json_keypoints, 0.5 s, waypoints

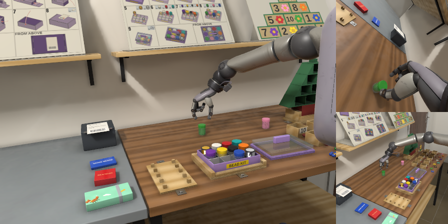R 663 -164 78, 0 0 -100, 68 73 0, 24, tips 13 14 105, 13 65 105, 5 37 62, -9 33 55. Base. Camera -98 452 367, 83 -50 -26, -53 -84 -7
{"arm": {"points": [663.6, -163.8, 197.7, 648.0, -180.0, 77.8, 678.3, -147.4, 77.7], "thumb": [12.5, 13.5, 104.5], "index": [12.5, 64.7, 105.1], "middle": [5.2, 36.6, 62.1], "ring": [-8.8, 33.4, 55.1]}, "base": [0.0, 0.0, 0.000]}

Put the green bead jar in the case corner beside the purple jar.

{"arm": {"points": [674.7, -167.3, 182.6, 658.0, -182.7, 62.6, 690.2, -151.4, 62.5], "thumb": [12.6, 13.3, 104.5], "index": [12.5, 64.8, 105.1], "middle": [5.2, 36.6, 62.6], "ring": [-8.8, 33.4, 54.8]}, "base": [0.1, 0.0, 0.000]}
